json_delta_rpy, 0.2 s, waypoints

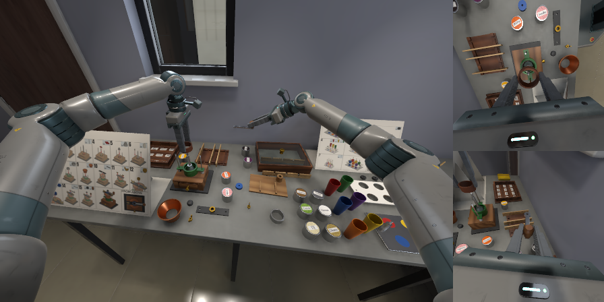R 854 -51 270, 32 75 -57, 92 -39 0, 27. L 672 247 245, 0 0 -100, -100 2 0, 57. Base. Camera 144 9 639, 78 8 -62, 10 -100 0

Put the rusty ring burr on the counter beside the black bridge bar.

{"right": {"position": {"x": -0.2, "y": -0.2, "z": 0.4}, "rotation": {"roll": 0.1, "pitch": 0.0, "yaw": 0.0}, "grip": 0.00}, "left": {"position": {"x": -24.9, "y": -28.2, "z": 40.9}, "rotation": {"roll": 0.0, "pitch": 0.1, "yaw": -2.5}, "grip": 0.37}, "base": {"forward": 0.0, "left": -0.1, "turn_left": 0.0}}
